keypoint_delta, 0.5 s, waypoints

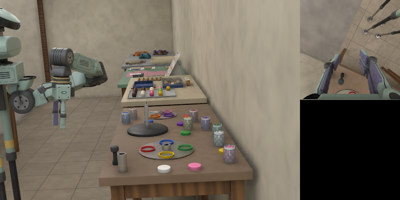R -355 348 1378, -10 99 -5, -43 0 90, 54. Base. Camera 539, -1 20 98, 100 5 0

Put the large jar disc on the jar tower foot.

R694534594502494488464494449
